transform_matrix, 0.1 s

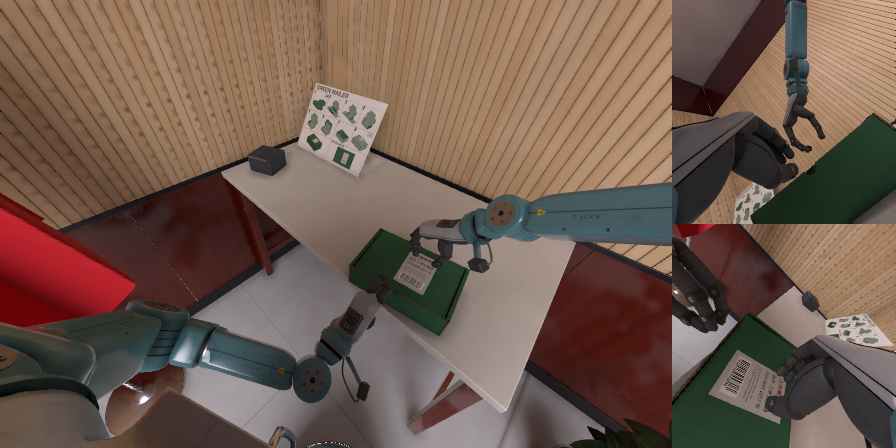R 568 -37 900, 4 -1 -100, 46 89 1, 33, tips 15 23 125, 21 71 126, 4 71 125. L 451 36 879, 86 -28 -42, -40 13 -91, 8, tips 15 -36 123, 21 -58 125, 4 -59 125. Base. Head 22 44. Camera 145 30 1364, 67 27 -69, 37 -93 0
right matrix: -0.887 0.461 0.038 0.568 0.461 0.887 -0.009 -0.037 -0.038 0.010 -0.999 0.900; gripper: 0.033; thumb: 0.015 0.023 0.125; index: 0.021 0.071 0.126; middle: 0.004 0.071 0.125
left matrix: -0.306 -0.399 0.864 0.451 -0.952 0.128 -0.277 0.036 0.000 -0.908 -0.419 0.879; gripper: 0.008; thumb: 0.015 -0.036 0.123; index: 0.021 -0.058 0.125; middle: 0.004 -0.059 0.125
base: 0.000 0.000 0.000
head: 0.377 0.766

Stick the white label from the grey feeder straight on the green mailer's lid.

right matrix: -0.896 0.443 0.036 0.563 0.443 0.896 -0.008 -0.033 -0.036 0.009 -0.999 0.904; gripper: 0.034; middle: 0.004 0.070 0.125
left matrix: -0.300 -0.399 0.866 0.452 -0.954 0.126 -0.272 0.041 0.000 -0.908 -0.419 0.875; gripper: 0.003; thumb: 0.016 -0.041 0.122; index: 0.021 -0.054 0.123; middle: 0.004 -0.057 0.124
head: 0.375 0.766
